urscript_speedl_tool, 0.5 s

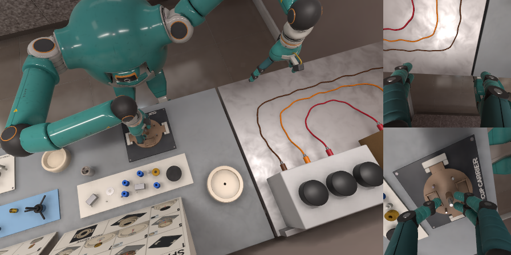R -200 784 290, 1 100 8, 4 -8 100, 23, tips 0 -20 145, 12 21 147, -12 20 147. L 258 633 442, 0 100 0, -96 0 -29, 126, tips 0 75 145, 12 -74 147, -12 -74 147. Base. Camera 840, -3 93 36, 100 3 0

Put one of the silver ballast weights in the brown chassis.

speedl(in_tool([0.000, -0.044, -0.057, 0.02, -0.02, 0.27]), a=5) # right
rq_move(174) # right
set_thumb([0.000, -0.021, 0.000]) # right
set_index([0.000, 0.017, 0.000]) # right
set_middle([0.000, 0.019, -0.001]) # right
speedl(in_tool([0.000, 0.000, 0.000, 0.00, 0.00, 0.00]), a=5) # left
rq_move(0) # left
set_thumb([0.000, 0.000, 0.000]) # left
set_index([0.000, 0.000, 0.000]) # left
set_middle([0.000, 0.000, 0.000]) # left
set_base([0.000, 0.000, 0.000])
